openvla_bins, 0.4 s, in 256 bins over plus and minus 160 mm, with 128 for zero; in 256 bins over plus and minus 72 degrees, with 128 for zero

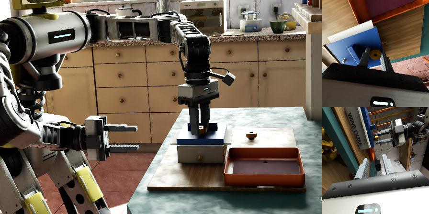R -72 81 1387, 98 -1 -19, -5 -97 -22, 40. L 101 56 1378, 6 97 22, -66 21 -72, 30. Base. Camera 469, -6 -97 -22

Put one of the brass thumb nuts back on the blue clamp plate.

128 128 128 128 128 128 92 128 128 128 129 150 133 98 128 128 128
